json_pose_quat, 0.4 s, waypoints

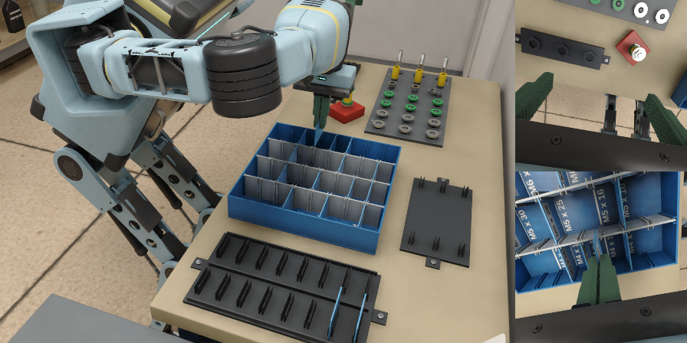R 429 -52 111, 0 -1 -100, -100 1 0, 1. L 420 261 245, -1 0 -100, 0 -100 0, 110. Base. Camera 605 -908 631, -27 75 -60, 94 34 0
{"right": {"position": [0.429, -0.052, 0.111], "rotation": [0.004, 0.704, -0.710, 0.003], "gripper": 0.001}, "left": {"position": [0.420, 0.261, 0.245], "rotation": [0.002, -1.000, -0.001, 0.003], "gripper": 0.110}, "base": [0.000, 0.000, 0.000]}

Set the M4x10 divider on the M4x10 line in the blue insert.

{"right": {"position": [0.424, -0.034, 0.108], "rotation": [0.001, 0.704, -0.711, 0.002], "gripper": 0.000}, "left": {"position": [0.419, 0.260, 0.245]}}
